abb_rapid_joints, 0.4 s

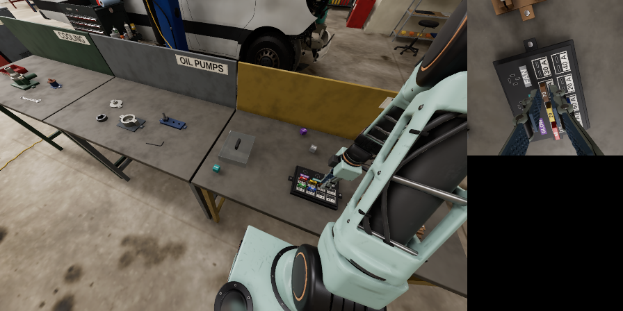R joints -7 27 -21 125 18 31 61, 412 -79 69, 0 0 -100, -100 -1 0, 18. Torso joints 431. Base. Camera -13 164 677, 53 23 -81, 40 -92 0
MoveAbsJ [-6.7,27.1,-21.0,124.6,18.3,31.2,61.2], vmax, fine, tool0;
g_MoveTo 17.7;
Set_torso [430.7];
Set_base [0.0,0.0,0.0];

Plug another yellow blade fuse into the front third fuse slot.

MoveAbsJ [-1.5,26.5,-23.2,119.9,16.3,36.9,56.5], vmax, fine, tool0;
g_MoveTo 25.8;
Set_base [0.0,0.1,0.0];
